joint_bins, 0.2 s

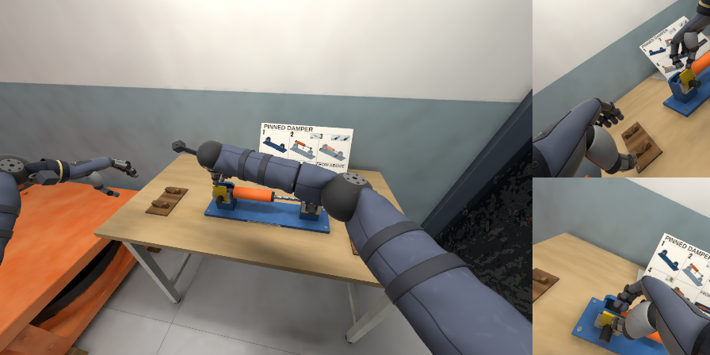R joints 88 -10 -85 61 46 -75 92, 635 186 176, 11 26 -96, 98 -20 6, 15, tips 15 32 125, 23 62 125, 6 62 125, -10 40 64, -21 39 59. L joints 31 57 5 81 86 -74 -27, 580 479 202, 26 -25 -93, -88 34 -34, 62, tips 15 -9 124, 21 -86 125, 4 -85 125, -13 -86 121, -27 -88 109. Torso joints 663. Head 1 37. Camera 137 3 569, 80 2 -60, 2 -100 0

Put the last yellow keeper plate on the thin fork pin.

143 141 121 142 148 123 126 40 128 128 128 128 128 128 128 128 128 128 128 128 128 128 128 128 128 128 128 128 128 128 164 128 128 128 128 128 128 128 128 128 128 128 128 128 128 128 128 128 128
